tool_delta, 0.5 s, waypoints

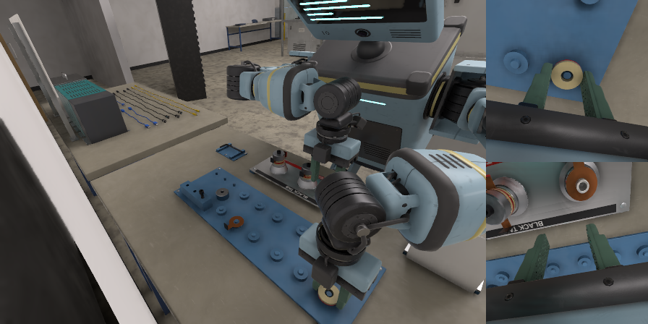R 176 375 473, 0 100 0, 69 0 -73, 48. L 123 439 238, 1 100 0, 68 0 -73, 37. Base. Camera 1347, -4 54 84, 100 7 0

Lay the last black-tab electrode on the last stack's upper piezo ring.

R398438514501500501500 L532484454500500500494 B500500500
